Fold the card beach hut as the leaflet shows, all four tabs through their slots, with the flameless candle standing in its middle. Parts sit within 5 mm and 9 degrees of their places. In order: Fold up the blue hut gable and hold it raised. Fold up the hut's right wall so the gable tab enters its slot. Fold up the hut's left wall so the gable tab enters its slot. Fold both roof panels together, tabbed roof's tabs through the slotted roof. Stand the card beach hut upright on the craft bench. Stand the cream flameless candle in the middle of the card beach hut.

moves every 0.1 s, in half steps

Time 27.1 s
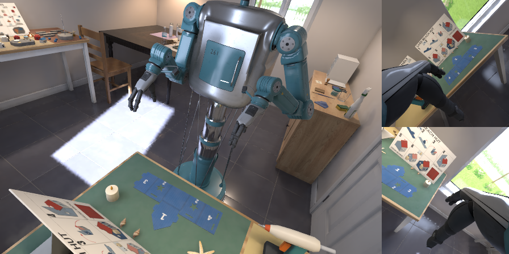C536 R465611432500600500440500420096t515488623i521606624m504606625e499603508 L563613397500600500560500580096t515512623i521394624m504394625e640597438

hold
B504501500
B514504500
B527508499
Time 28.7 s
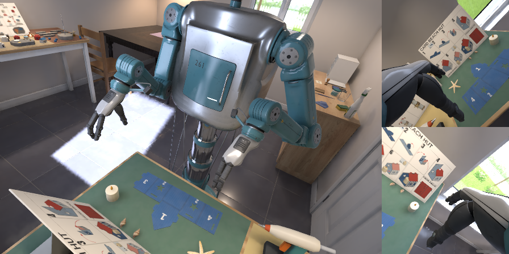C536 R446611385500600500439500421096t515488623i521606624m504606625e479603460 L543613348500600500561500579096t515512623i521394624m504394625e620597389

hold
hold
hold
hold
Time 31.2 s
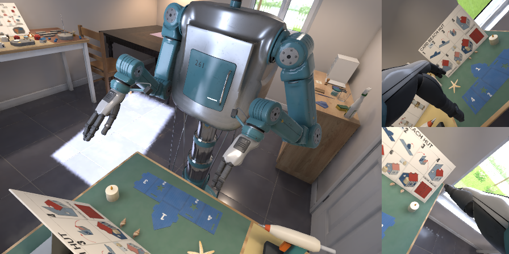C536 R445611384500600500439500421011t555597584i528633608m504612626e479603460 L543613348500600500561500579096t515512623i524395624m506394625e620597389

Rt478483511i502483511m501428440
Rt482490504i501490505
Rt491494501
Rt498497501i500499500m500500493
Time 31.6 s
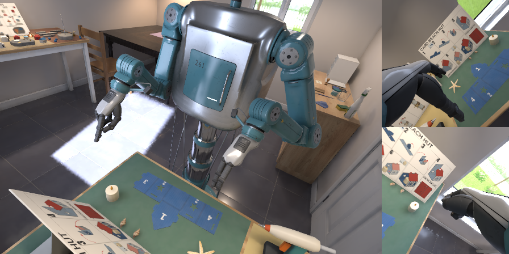C536 R445611384500600500439500421000t533581594i529610623m505540567e479603460 L543613348500600500561500579096t515512623i524395624m506394625e620597389

Rt500497501i500501499 Lt500499500i500503501m500501500
R503512511497494501500t500498500e487506530 L491504499499504497500t500494501i500510501m500507500
R504532528496486502500i500503498e468510569 L479510499499508497500t500489501i500514501m500512500
R506552548493476503500e454508612 L467518501499512495500t500485501i500512500m500512500
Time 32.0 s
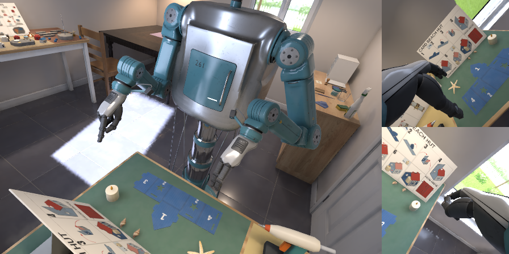C536 R446614387499600499443498418000t533578594i528607624m505540564e476604467 L541615348501600500563499578089t515506624i524405626m506400625e618597388

R510568562492470502500e463502636 L458522500497516493500t500487500i500510500m500512500
R513576568489466503500e483494641 L451526501496520491500t500488500i500511500m500512500
R514576569489464503500 L445530498496522491500t500487500i500511500m500512500
R514576567489464503500 L443532498497522489500t500487500i500511500m500512500
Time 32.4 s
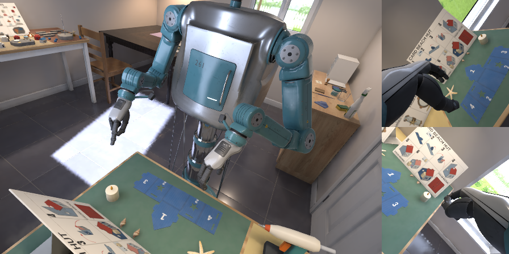C536 R448629400498600491465491407000t533578594i528607624m505540564e471603495 L531620348507600497573497568058t515490624i524418626m506416625e610599383

R513576564489464503500 L443532498497522489500i500505500m500507500
R518572552489464503500 L444532497497522489500t500498500i500504500m500505500
R525564536491464504500 L443534494497522489500t500502500m500501500
R533554515493464503500 L444536492497522489500t500494499i500506499m500504499
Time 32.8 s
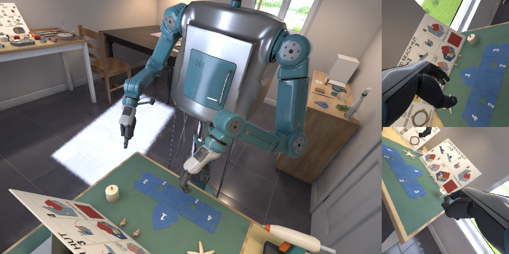C536 R452643411498599484488484402000t533578594i528607624m505540564e466595513 L520626347515599493582492557044t515482624i524424626m506423625e599600378

R542546497495462504500 L445536490498522487500t500498500i500501500m501502500
R548536478496462502500 L446538489498522487500t500493499i500503499m500504499
R555528458498462503500 L445538486499520486500t500501500i500498500m500500501
R564520440501464503500 L448540483501520487500
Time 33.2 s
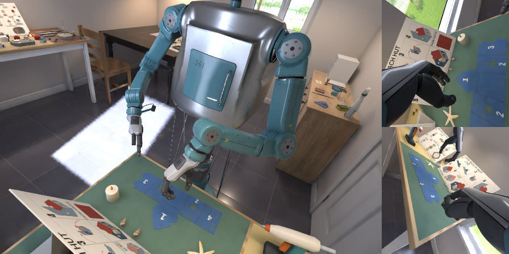C536 R463652407501598481519481404000t533578594i528607624m505540564e459594509 L507635344524596489589482542036t515478624i524428625m506427625e587599374

R569514427501464503500 L449540481502520485500
R572508419501462503500 L451542480500518484500
R572508419502462504500 L451542480500518484500
R572508419502464504500e512516395 L454544479501518487500
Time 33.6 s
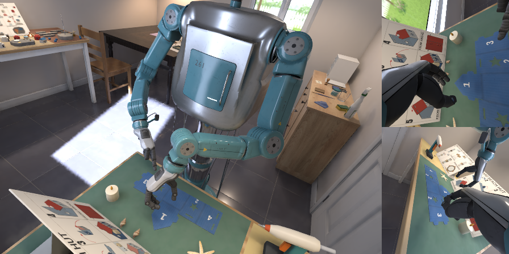C536 R476655393503598482542482411000t533578594i528607624m505540564e457598489 L498643340533593486591472531040t515480624i524426625m506425626e572595370

R572508419502464504500e518510392 L457544481501516487500
R569514425502466504500 L469548486499512490500
R558524434501470503500 L480548490499508495500
R540536456499480502500 L491544495
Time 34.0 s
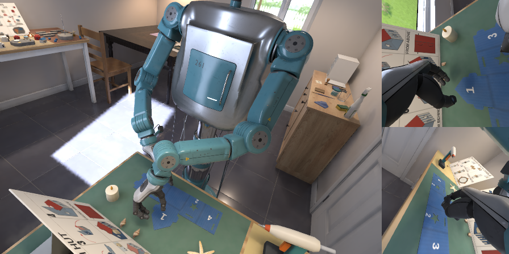C536 R492659375504599485566486426000t533578594i528607624m505540564e461599467 L490654337540590482591463520040t515480624i524426625m506425626e561591370

R519546481500492500500 L497536498
R504536498500498500500e505498484 L499522502500500500500
R499516502e496498495
L500502500
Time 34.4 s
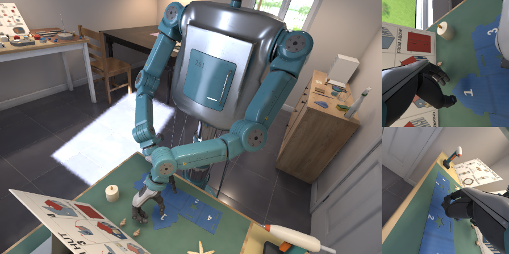C536 R494666373504599485569486429000t533578594i528607624m505540564e463599462 L490659337540590482591463520040t515480624i524426625m506425626e558591371

hold
hold
hold
R500510500 L502502501
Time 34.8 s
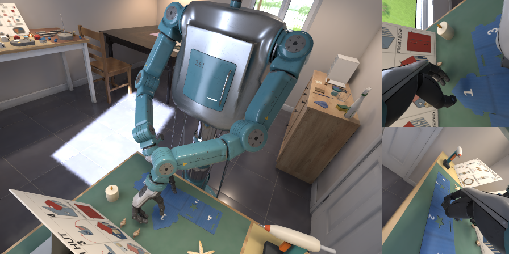C536 R495666373505599485569486429000t533578594i528607624m505540564e463599462 L490659336540590482591463520040t515480624i524426625m506425626e559591371

R502522501 L503506502
R503524502 L504510500
R501522503 L506510501
R498518503 L505508503
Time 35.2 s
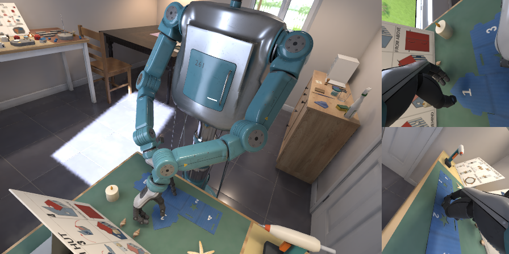C536 R495670373505599485569486429000t533578594i528607624m505540564e465599461 L491661337540590482591463520040t515480624i524426625m506425626e559591371

R498516503i501503498 L503508502
Ri501503498
Ri501502498 L500502500502500501500
Ri501502497 L500500500
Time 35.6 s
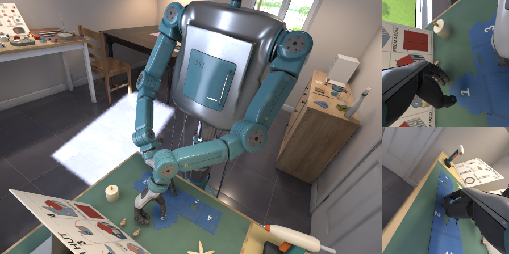C536 R495671373506599484568484429000t533578594i528609623m505540564e465599461 L491662337540590482591463520040t515480624i524426625m506425626e560592371

hold
Ri500502497 L501502498
R499510502i500500497 L504508498
R498512503 L504514498
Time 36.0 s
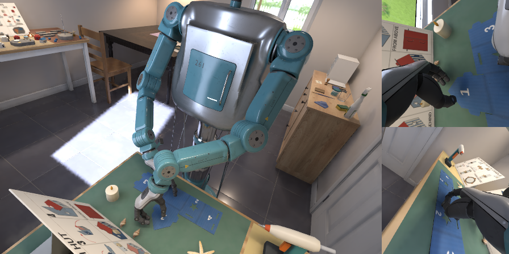C536 R494672373505599484568485429000t533578594i529612619m505540564e465599461 L491663337540590483591463520040t515480624i524426625m506425626e560592371

R498512503i500496500 L504518498
Ri501497502 L504516498
Ri501496503 L507514500498500499500
Ri501495503 L512512500
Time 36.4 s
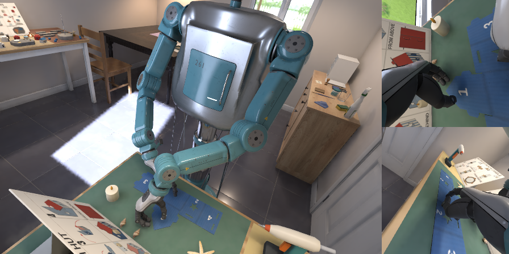C536 R494673374506598484568484429000t533578594i529614618m505540564e465599461 L492665337540590482591464520039t515480624i524427625m506425626e559592372

L518512501
R502508501i500494503 L521512503
L524512503
Ri500493504 L525510505i501499501
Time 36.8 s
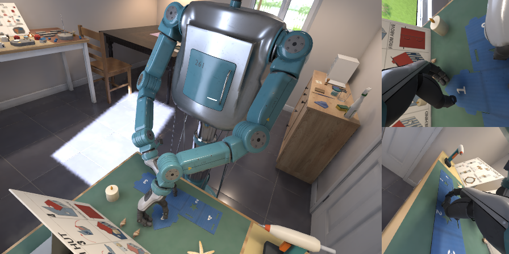C536 R494672373506598483568484429000t533578594i529613619m505540564e465599461 L494665337539590481591465520039t515480624i523426625m506425626e562593372

L520506505499500497500
Ri500493503 L516500505496500500500
Ri500494503 L513498505493500500500
Ri500494503 L510494506493500500500
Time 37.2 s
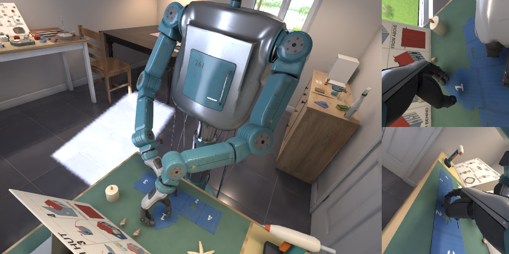C536 R494672373506598483568483429000t533578594i529612620m505540564e465600461 L496664338537590479592467521042t515480624i524421626m506425626e567595373

Ri500493503 L509490505492500502500i500505500
Ri499492503 L507488504491500504500i500506499
Ri499491503 L506486506485500505500i500504499
Ri499491503 L507484509480500509500i500500499
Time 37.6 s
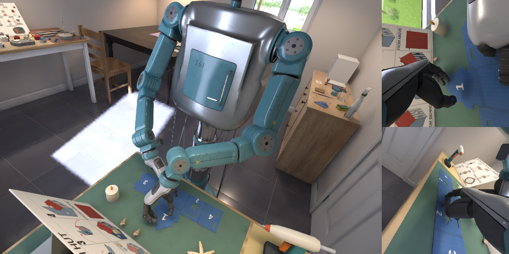C536 R495672373506598483568483429000t533578594i529612620m505540564e465600461 L497662339535589472593471524039t515481624i524427625m506425626e572597374

Ri499491503 L506480513476500513500i500499500
Ri499491503 L509478517472500516500
Ri499490503 L511478521469500516500
L512480523467500515500
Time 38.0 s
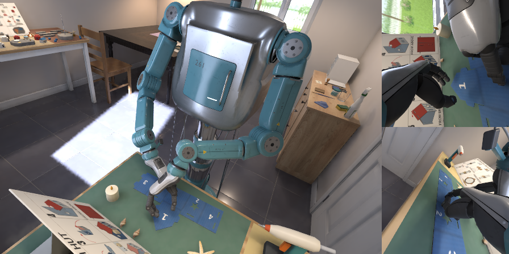C536 R495672373507598483568483429000t533578594i529611621m505540564e465600461 L499657342525585454595487528040t515481624i524426625m506425626e581601379

L513482524467500515500
Ri498490504 L512484526469500516500
L510488522475500515500
L507490516480500509500
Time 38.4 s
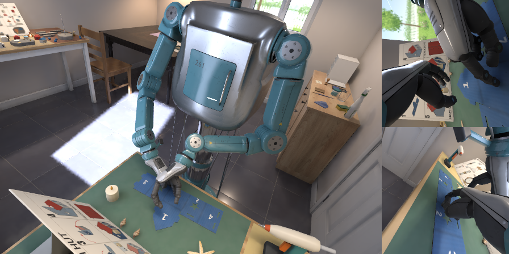C536 R495672373507598483568483429000t533578594i529611621m505540564e465600461 L501653346516576437595505529040t515481624i524426625m506425626e588604387

Ri499489504 L489488503491500504500
Ri499490503 L473486495503500499500t500498500i500502500m500504499
L470488487512494500500t500496500i500505500m500506499
L475496483518488501500
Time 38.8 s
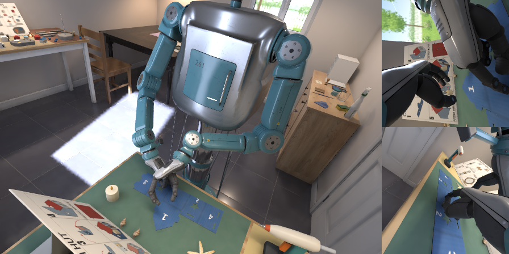C536 R495672373507598483568483429000t533578594i529611621m505540564e465600461 L497650346515576437595507531036t515479624i524428625m506428625e585604387

Ri498490503 L482502480524482503500t500496500i500505500m500505500
Ri498489503 L482504475530478504500t500497500e463492485
L482504475532478505500t500497500
L483504474530478504500
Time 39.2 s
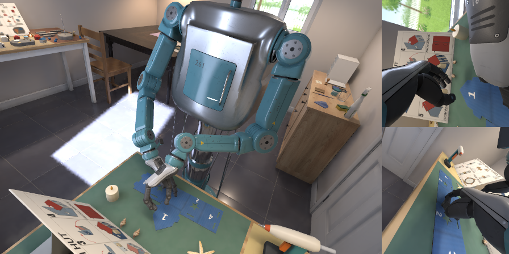C536 R495672373507598483568483429000t533578594i529610621m505540564e466600461 L494651342521587456589501545027t515475624i524433625m506433625e577603385

L482506475530478504500t500492498i499505499m500504498
L482506475532478505500t499500500i499500500m501500500
Ri499489504 L484506476532478505500t500495499i499503499m500503499
L485506475530478504500t500502501i500498500m500498501
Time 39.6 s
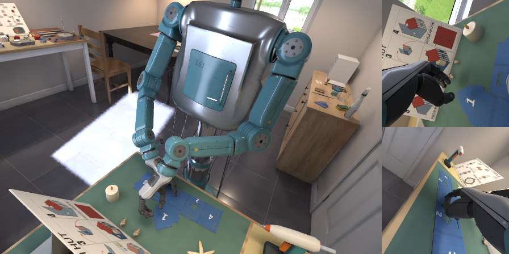C536 R495672373507598483568483429000t533578594i529610621m505540564e466600461 L490653338523595481581492559022t515472623i523435625m507435624e568600382

L483506474530478504500i501498501
L483506474530478504500
L487508476530476504500
L490510478532476505500
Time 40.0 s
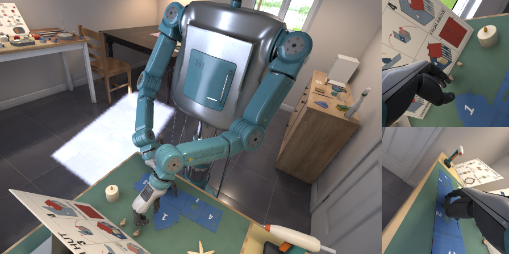C536 R495672373507598483568483429000t533578594i529610621m505540564e465600461 L487655334522597507570480568024t515472624i524433626m506434625e559595377

Ri499489503 L495512481532478505500
L499514486530480504500
L502516489530480504500t500501500
L503514490528480503500
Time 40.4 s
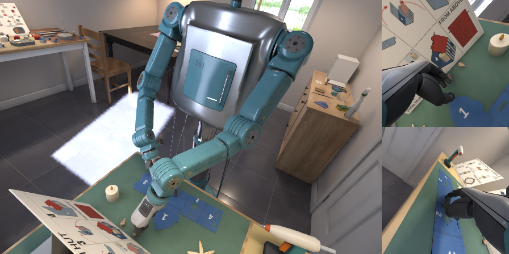C536 R495672373507598483568483429000t533578594i529610621m505540564e465600461 L487657332516594529561467572024t515472624i524433626m506434625e553589372

L502512492524482503500e487472471
L501508494517486503500e492478474
Ri498488503 L501504494509492501500
L499502497
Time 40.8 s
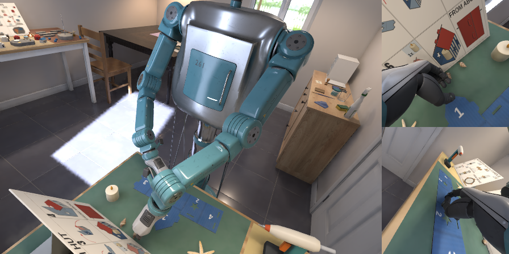C536 R495672373507598483568483429000t533578594i529610621m505540564e466599461 L487659331510588546553456572025t515473624i524433626m506434625e551584368

hold
hold
Ri499488504 L502502501496510500500t500503500i500498499m500497500
L502502504492518498500t500508500i500493499m500492500
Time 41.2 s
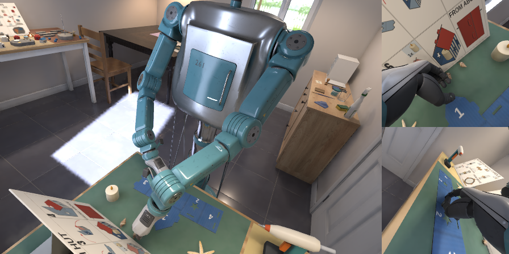C536 R495672373507598483568483429000t533578594i529610621m505540564e466599461 L487659331511589545555457572026t515474624i524433626m506433625e551584368

L503500507487526495500i500493500
L501500505485532493500
L502502508485534493500
L504502509485534493500
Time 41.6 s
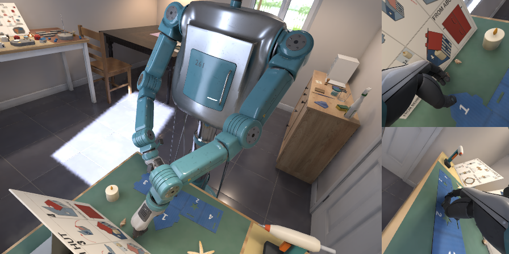C536 R495672373507598483568483429000t533578594i529610621m505540564e466599461 L488659332523592532568461562040t515481624i524426626m506426625e552586369

L505500510484534492500
L504500509484534492500
L504502509485536493500
L504502509485536493500
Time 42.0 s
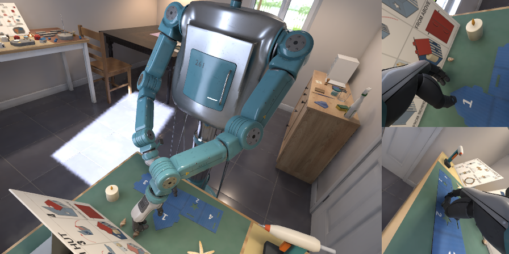C536 R495672373507598483568483429000t533578594i529610621m505540564e466599461 L489659334534593513580464547040t515481624i524426626m506426625e554589371

L507502509484534492500
L507502509484534492500
L505504510485532493500
Ri498488504 L504504509487530495500
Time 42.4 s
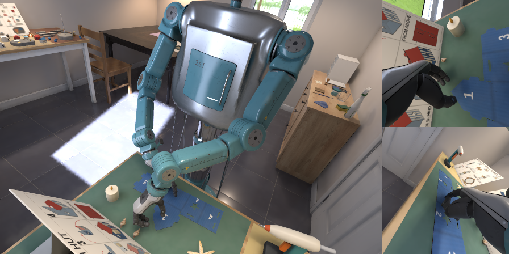C536 R495672373507598483568483429000t533578594i529610621m505540564e466599461 L491660335539592492588464530040t515481624i524426626m506426625e558591372

L506514506491522495500
L507522504495512497500
L505518503497506498500
hold
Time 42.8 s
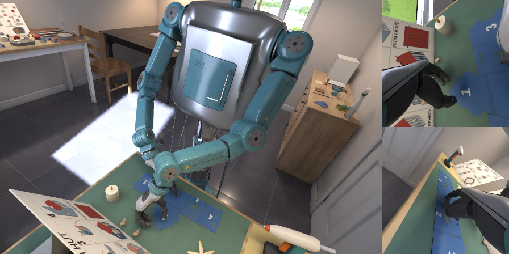C536 R495672373507598483568483429000t533578594i529610622m505540564e466599461 L492663336541590483590463522040t515481624i524426626m506426625e559592373

hold
Ri499489503
L499502497
L501508498
L504512500
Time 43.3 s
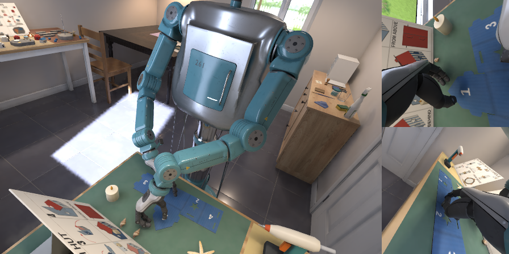C536 R495672373507598483568483429000t533578594i529610621m505540564e466599461 L493664336541590483590463522040t515481624i524426626m506426625e559592373

L506516501500498500500
L506516501
L508512502
L514512504i500498500
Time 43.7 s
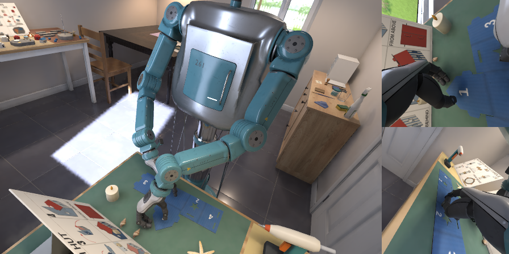C536 R495672373507598483568483429000t533578594i529610621m505540564e466599461 L493665336540590483591464523039t515481624i524427625m506426625e560593373

L520512505
L522512506
L522512506
L522512506i501499501
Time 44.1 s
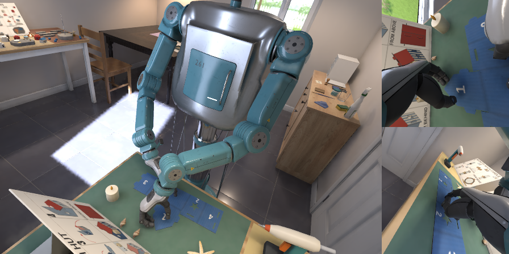C536 R495672373507598483568483429000t533578594i529610621m505540564e466599461 L496665337539590483591465523040t515481624i523426625m506426625e563594374

L517506506499500497500
L516502505497500498500
L513498505494500499500
L510494506493500500500i501504500
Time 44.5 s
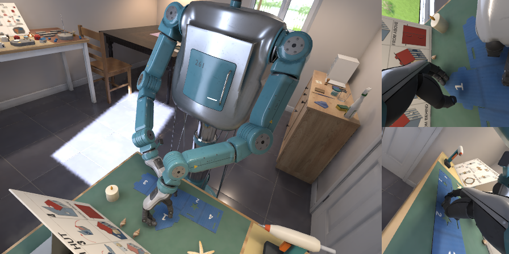C536 R495672373507598483568483429000t533578594i529610621m505540564e466599461 L497664337538590479591467524043t515481624i524420626m506426625e567596374

L508492507492500502500
L508490507491500504500i500508499
Ri498489503 L509488508485500505500i500509499
L510486511481500508500i500510498
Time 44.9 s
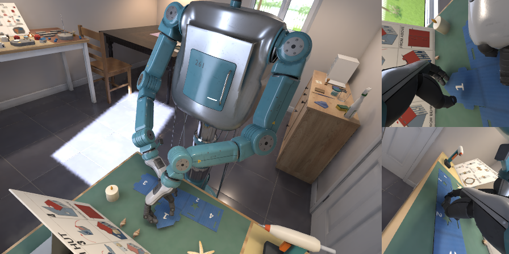C536 R495672373507598483568483429000t533578594i529610621m505540564e466599461 L498661338534589471593474528043t515481624i524421626m506426625e572598376

L511482516478500510500i500510498
L514480520471500513500i499508499
L510478522467500515500i499498500
L512480523467500515500i500496501
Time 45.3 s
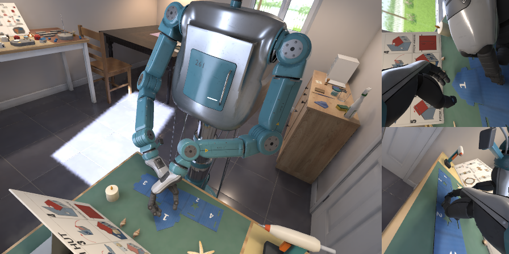C536 R495672373507598483568483429000t533578594i529610621m505540564e466599461 L500656342525584453594490532039t515481624i524429625m506426625e581602382

Ri498489503 L512482523467500515500i500496501e543512530
L512484526467500515500
L510488522474502512500
L504490516480502509500
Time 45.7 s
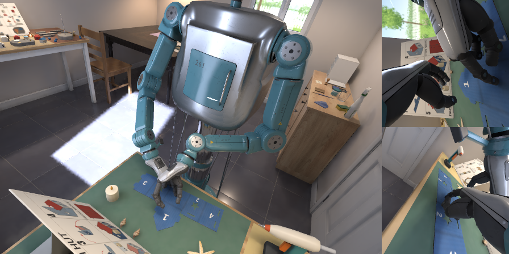C536 R495672373507598483568483429000t533578594i529610621m505540564e466599461 L503653346516575436595506531040t515481624i524426626m506426625e589604389

L488488504491500504500
L473486495503498499500t500498500i500503500m500502500
Ri498489504 L470488487513492498500t500495500i500506500m500505500
L476496481518488501500
